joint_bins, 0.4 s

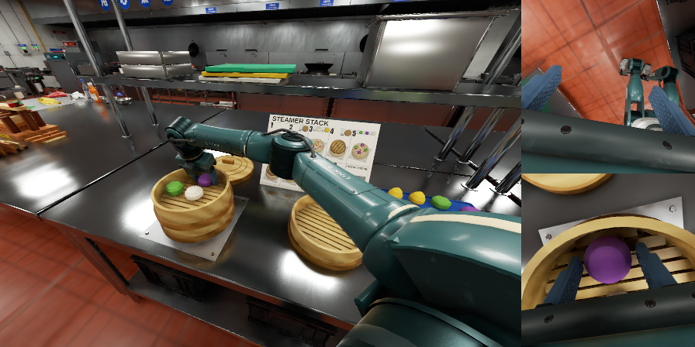R joints 88 13 -85 51 -111 91 -94, 643 -154 909, 18 -21 -96, -75 -66 0, 67. L joints -4 136 19 85 136 -103 11, 372 403 1208, 0 0 -100, 0 -100 0, 110. Torso joints 337. Base. Head -32 34. Camera 104 -47 1283, 70 -44 -56, -53 -85 0

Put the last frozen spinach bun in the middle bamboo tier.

133 129 130 130 130 134 127 158 128 128 128 128 128 128 128 255 128 128 128 128 128 128
